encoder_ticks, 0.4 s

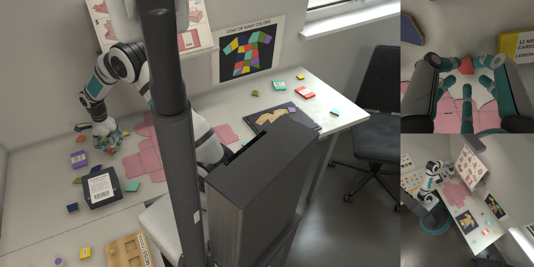R joints -7 37 96 0 47 90, 621 67 841, 0 0 -100, 12 -99 0, 44, tips 0 -30 147, 29 -9 147, 18 24 146, -18 24 147, -28 -9 147. Torso joints 619. Base. Camera -299 351 1688, 55 -48 -68, -69 -72 -6
1970,2470,3145,2045,2579,3070,44,0,-30,147,29,-9,147,18,24,146,-18,24,147,-28,-9,147,619,0,0,2048

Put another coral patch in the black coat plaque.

1972,2477,3147,2050,2566,3066,44,0,-30,147,28,-9,147,18,24,146,-18,24,147,-28,-9,146,618,0,0,2048
